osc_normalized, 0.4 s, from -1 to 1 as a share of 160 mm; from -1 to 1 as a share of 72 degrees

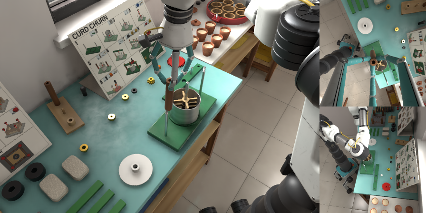R 269 -324 1094, 3 -5 -100, -19 -98 4, 17, tips 0 -13 199, 13 9 198, -13 7 198. Base. Camera 401 134 1556, -14 -63 -76, -98 22 0

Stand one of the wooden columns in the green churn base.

[0.019, -0.016, -0.050, 0.000, 0.000, 0.000, 0.97, 0.000, 0.000, 0.000, 0.000, 0.005, 0.006, 0.007, 0.009, 0.002, 0.000, 0.000, 0.000]
